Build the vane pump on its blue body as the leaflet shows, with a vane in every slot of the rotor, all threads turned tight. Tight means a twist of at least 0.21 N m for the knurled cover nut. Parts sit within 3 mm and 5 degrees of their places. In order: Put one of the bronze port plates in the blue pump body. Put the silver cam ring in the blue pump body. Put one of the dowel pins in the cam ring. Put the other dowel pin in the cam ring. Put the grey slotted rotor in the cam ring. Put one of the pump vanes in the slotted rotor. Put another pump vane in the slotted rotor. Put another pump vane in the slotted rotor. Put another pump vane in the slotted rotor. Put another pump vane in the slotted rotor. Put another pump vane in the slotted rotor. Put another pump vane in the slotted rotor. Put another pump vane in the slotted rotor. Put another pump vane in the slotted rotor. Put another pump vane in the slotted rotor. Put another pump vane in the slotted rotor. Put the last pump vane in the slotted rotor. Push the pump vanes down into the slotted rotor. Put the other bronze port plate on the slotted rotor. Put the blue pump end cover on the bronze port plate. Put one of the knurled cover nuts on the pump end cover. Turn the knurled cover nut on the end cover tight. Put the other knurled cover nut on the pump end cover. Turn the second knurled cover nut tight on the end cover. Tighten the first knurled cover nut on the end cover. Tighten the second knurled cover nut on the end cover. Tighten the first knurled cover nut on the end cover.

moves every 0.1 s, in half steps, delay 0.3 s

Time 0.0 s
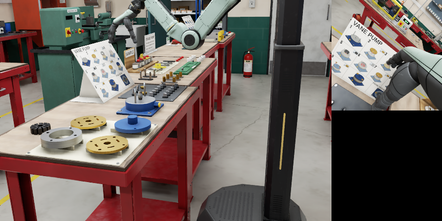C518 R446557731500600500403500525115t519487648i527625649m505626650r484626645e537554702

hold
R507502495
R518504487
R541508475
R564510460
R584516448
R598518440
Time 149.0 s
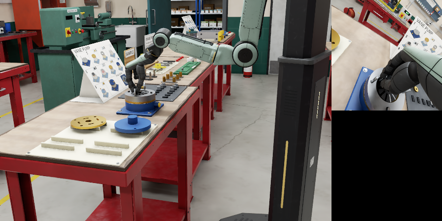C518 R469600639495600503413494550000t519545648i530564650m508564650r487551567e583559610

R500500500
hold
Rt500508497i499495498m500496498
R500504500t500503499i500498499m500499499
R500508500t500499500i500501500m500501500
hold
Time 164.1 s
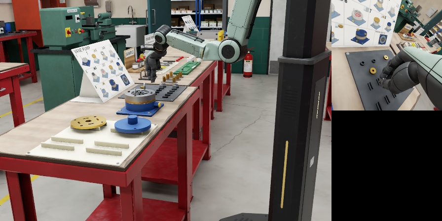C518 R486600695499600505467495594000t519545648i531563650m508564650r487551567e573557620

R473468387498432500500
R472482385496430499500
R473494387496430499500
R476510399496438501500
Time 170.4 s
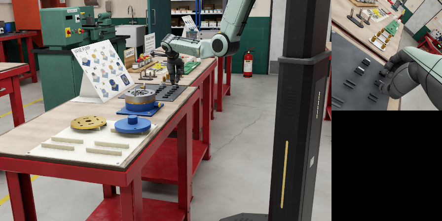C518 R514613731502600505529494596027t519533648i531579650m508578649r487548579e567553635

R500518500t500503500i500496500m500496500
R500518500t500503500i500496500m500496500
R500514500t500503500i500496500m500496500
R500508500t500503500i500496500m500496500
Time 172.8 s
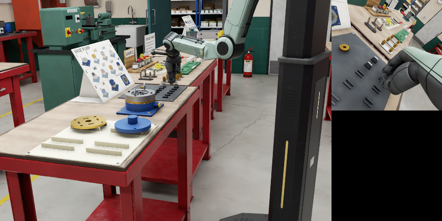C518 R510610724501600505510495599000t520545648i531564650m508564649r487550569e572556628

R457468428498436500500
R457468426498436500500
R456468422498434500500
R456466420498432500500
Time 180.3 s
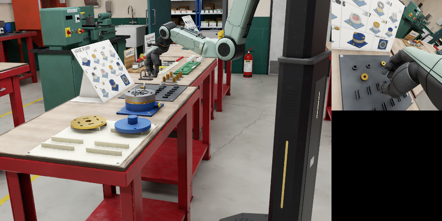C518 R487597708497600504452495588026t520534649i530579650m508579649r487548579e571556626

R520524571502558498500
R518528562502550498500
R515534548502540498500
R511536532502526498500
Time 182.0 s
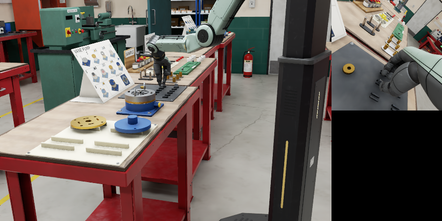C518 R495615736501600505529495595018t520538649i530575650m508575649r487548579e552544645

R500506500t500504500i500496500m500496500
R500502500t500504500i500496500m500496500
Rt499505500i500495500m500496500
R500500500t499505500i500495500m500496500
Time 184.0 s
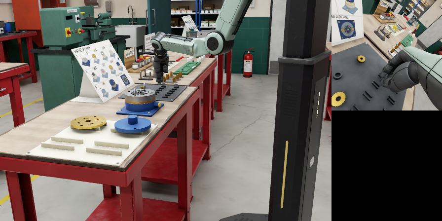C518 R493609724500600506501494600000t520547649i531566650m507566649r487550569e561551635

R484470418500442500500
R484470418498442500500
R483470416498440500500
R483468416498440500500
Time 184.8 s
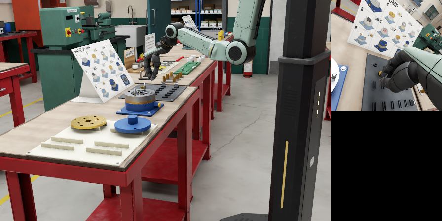C518 R487596689496600506427493568000t520547649i531566650m508566650r487552567e580559617

R477484395496424501500
R477496395496424501500
R478514400496428501500
R480528410496436501500
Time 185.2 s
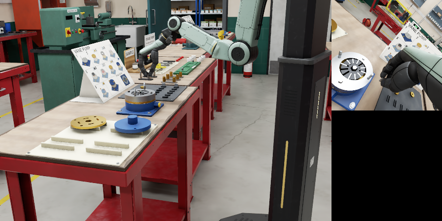C518 R482588665493600503401493516000t520547649i531566650m508566650r487552567e582559615

R485534432496452501500
R490534453498466500500
R495528477498482500500
R498518492
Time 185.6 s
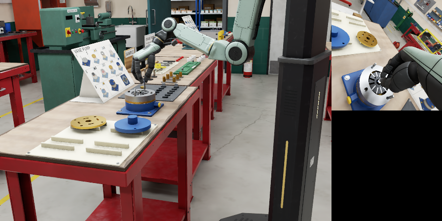C518 R478592644493600499406493466000t520547649i531566650m508566650r487552567e579559616

hold
hold
hold
R502504500498498500500
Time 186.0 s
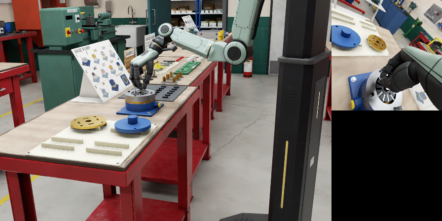C518 R477597639493600497411492455000t520547649i531566650m508566650r487552567e578558616

R502508502t502512496i498493497m500494497
R502512502
R504514501500498500500
R502512500
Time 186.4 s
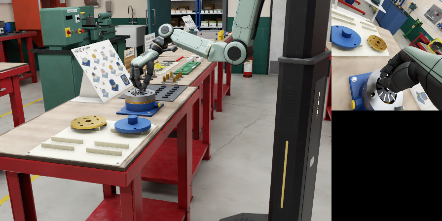C518 R477597639493600496411492455000t520547649i531566650m508566650r487552567e578558616

R500508500
hold
hold
hold
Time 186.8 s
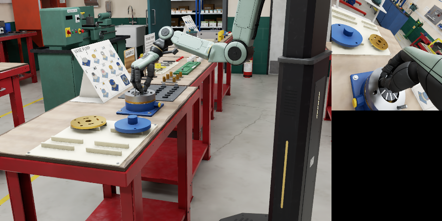C518 R477600639493600496412492454000t520547649i530566650m508566650r487552567e579558616

R500502500
R500504500
R500506500
R500506500
hold
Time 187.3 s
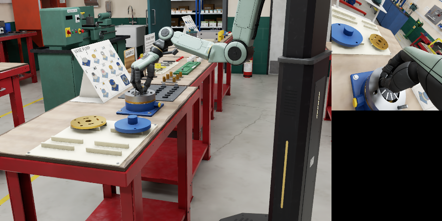C518 R477601639493600496412492454000t520547649i530566650m508566650r487552567e579558616

hold
hold
R500502500t501506498i500497499m499497498
Rt500501500i500499500m500499500
Rt500499500i500501500m500501500
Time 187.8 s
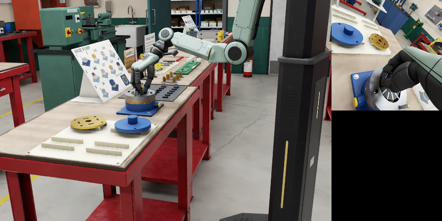C518 R477602639493600496412492454000t520547649i530566650m508566650r487552567e579558616

hold
Rt500499500i500501500m500501500
Rt500498500i500501500m500501500
R500496500t500494500i500505500m500505500r500500501
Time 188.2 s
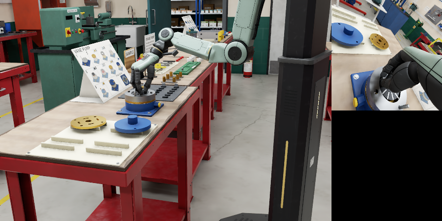C518 R477602639493600496412492454001t520546649i531567650m508567650r487552567e579558616

R500488500t500488500i500509500m500509499r500498505
R500472502t500488500i500510500m500510500r500499506
R501462506500504500500t500493500i500506500r500499506
R506458519500514500500r500499506
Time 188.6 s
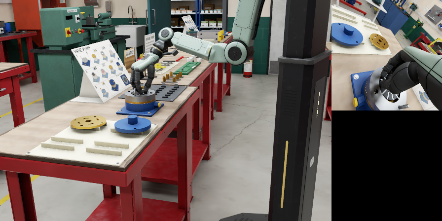C518 R477601639493600496412492454009t520543649i531571650m508571650r487552568e579558616

R516460537500526500500r500498505
R526470564500542500500r500498504
R536484586500558500500
R541498602500568498500r500500502
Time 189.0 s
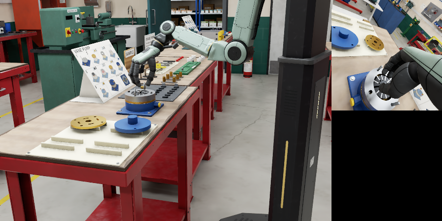C518 R478593642492600497409491460026t520534649i531578650m508579650r487550576e579558617

R543510609502574498500r500500501
R544518613502576498500
R543524611502574498500
R542528607502572498500
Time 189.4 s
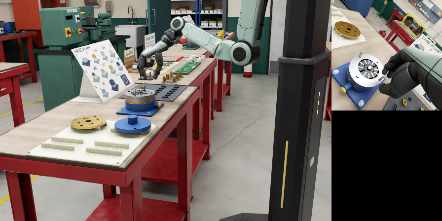C518 R486590662492600499400492505026t520533649i531579650m508579650r487548580e584559614

R542530605502572498500
R539530604504570499500
R537528600503566497500
R536528597502566498500
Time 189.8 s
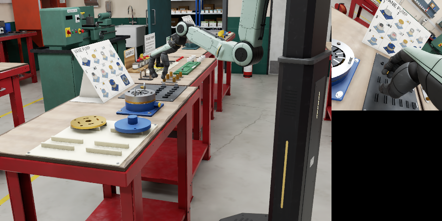C518 R496595686494600502418494557026t520533649i531579650m508579650r487548580e587559613

R536528597502566498500
R536528597502564498500
R536526597502564498500
R535528595502562498500
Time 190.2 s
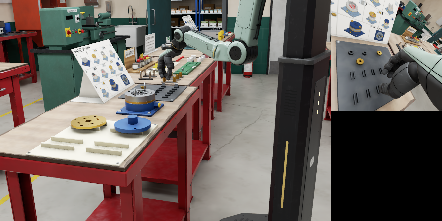C518 R504602708497600504457495590026t520533649i531579650m508579650r487548580e583559618

R534528589502560498500
R529528574502550500500
R521526557502538500500
R512520534502524498500
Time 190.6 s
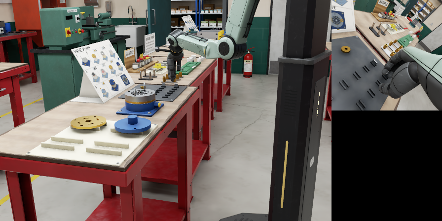C518 R512608729500600504503496600026t520533649i531579650m508579650r487548580e573556630

R505512515502510498500
R501508504
R500502502500502500500
R500500500
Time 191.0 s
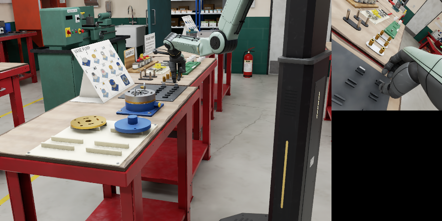C518 R516613740501600505528495596026t520533649i531579650m508579650r487548580e566551640

hold
hold
hold
R500502500t500503500i500497500m500496500
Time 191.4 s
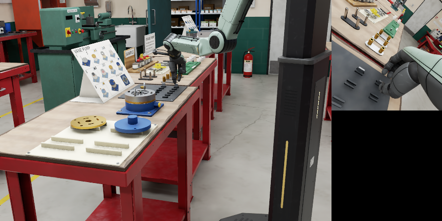C518 R516614741501600505529495596026t520533649i531579650m508579650r487548580e565550641

R500506500t500505500i500495500m500494500
R500510500500498500500i500495500m500494500
R500514500t500504500i500495500m500494500
R502518500t499504500i500495500m500494500
R502516500t499504500i500495500m500494500
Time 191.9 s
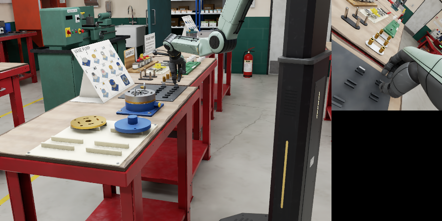C518 R516614741501600505529495596021t520536649i531576650m508576650r487548580e565550641

R500512500502498500500t500504500i500495500m500494500
R500508500t500505500i500495500m500494500
R500502500500500500500t500505500i500494500
Rt500501500i500498500m500498499
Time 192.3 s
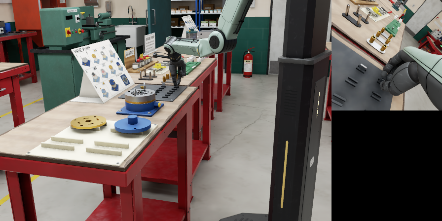C518 R516618741501600505528495596009t519541649i531570650m508568650r487548580e565550642

R500500500t501505498i499498499m499496498r500500499
Rt501509497i499497498m499494497r500500496
Rt501512496i499496498m499493497
Rm499493496r500500496
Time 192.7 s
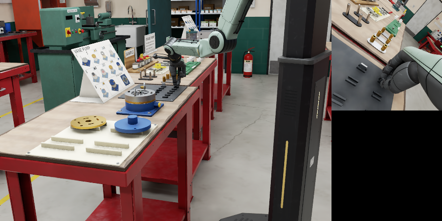C518 R516619741502600505528495596002t519544649i531565651m509564651r487548580e565550641

Rt501512496i499495498m499492496r500500497
R500498500r500500497
R500494500r500501497
R499486496500498500500r500501497
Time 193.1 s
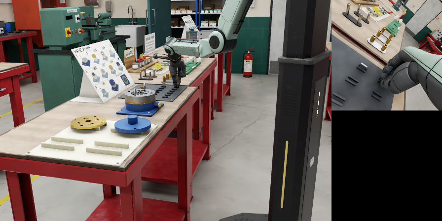C518 R516619741502600505528495596000t519545648i531565650m508564650r487548576e565550641

R496480493500494500500
R492476483500486500500r500501497
R485474470500476500500
R478474456500462500500t501507498i499496499m500495498r500501497
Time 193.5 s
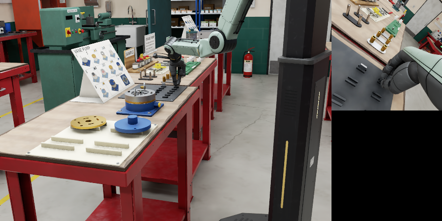C518 R516617741502600505527495596000t519545648i531565650m508564650r487549572e565550641

R471472445500450500500t501509498i499495499r500501498
R468474438500444500500t501510497i499494498m500494497r500501499
R465476436498442500500t500512497
R466476438498442500500t500511496
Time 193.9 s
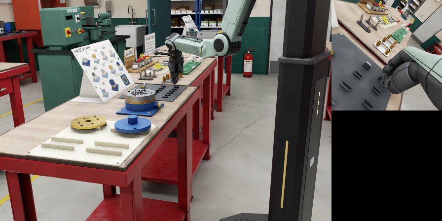C518 R513612734501600506508494599000t520545648i531565650m508563650r487550568e570554635

R466476438498442500500
R466478438498442502500
R465478436498442502500
R463476434498440500500
